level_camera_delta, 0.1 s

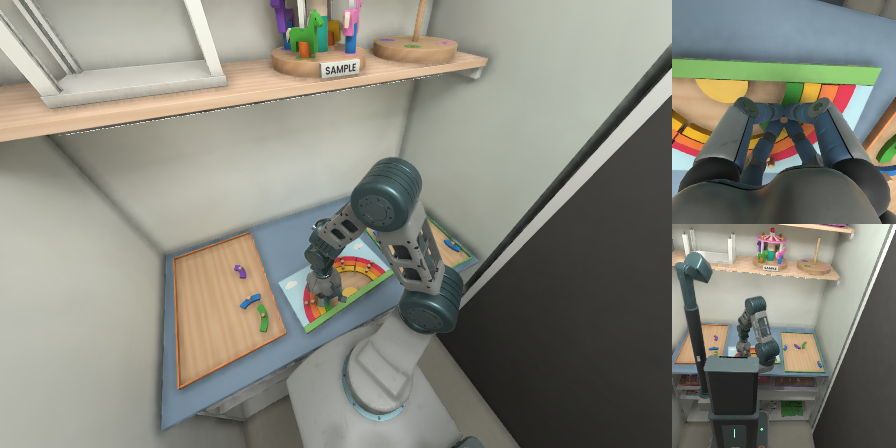R -38 750 360, 1 100 0, -99 1 14, 7, tips 0 -13 157, 13 0 157, 0 13 156, -13 0 157. Base. Camera 788, 0 73 69, 100 0 0

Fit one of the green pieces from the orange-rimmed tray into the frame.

R500500500500500500493t500500500i499500500m500499500r501500500
